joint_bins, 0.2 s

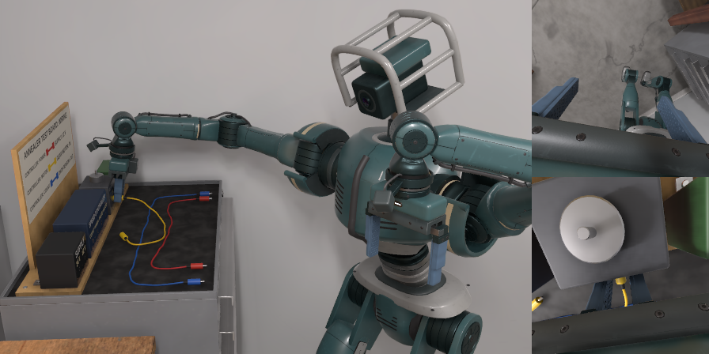R joints 108 90 -98 69 84 -90 16, 362 -687 50, 12 -9 -99, -61 -79 0, 22. L joints 153 57 -122 109 -53 102 -133, 356 278 233, 0 0 -100, 0 -100 0, 110. Torso joints 395. Base. Camera 1070 792 696, -60 -72 -35, -76 65 -1

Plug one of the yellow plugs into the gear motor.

128 128 128 128 128 128 128 71 128 128 128 128 128 128 128 255 128 128 128 128
